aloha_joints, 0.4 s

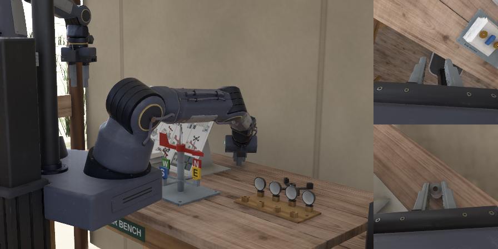R joints 13 91 41 32 -47 27 -27, 807 -100 28, 61 36 -71, 51 -86 0, 21. L joints -22 9 -29 102 -17 69 12, 402 299 315, 0 0 -100, 21 -98 0, 34. Torso joints 576. Base. Camera -960 -997 533, 83 53 -19, 54 -84 0
[-0.392, 0.149, -0.502, 1.773, -0.296, 1.211, 0.208, 0.31, 0.224, 1.595, 0.717, 0.554, -0.818, 0.478, -0.480, 0.19, 0.576, 0.000, 0.000, 0.000]

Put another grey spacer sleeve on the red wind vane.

[-0.392, 0.148, -0.502, 1.774, -0.296, 1.211, 0.208, 0.31, 0.228, 1.552, 0.696, 0.603, -0.820, 0.474, -0.443, 0.00, 0.576, 0.000, 0.000, 0.000]
